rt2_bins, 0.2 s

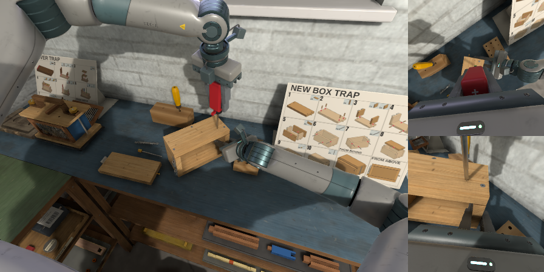R 688 -34 38, 58 63 -52, 74 -67 0, 19. L 644 -39 256, 23 0 -97, -39 -92 -9, 42. Base. Camera 131 -166 636, 67 24 -70, 30 -95 -4

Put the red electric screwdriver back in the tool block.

0 128 128 128 128 128 128 255 128 128 128 129 128 129 189 128 128 128
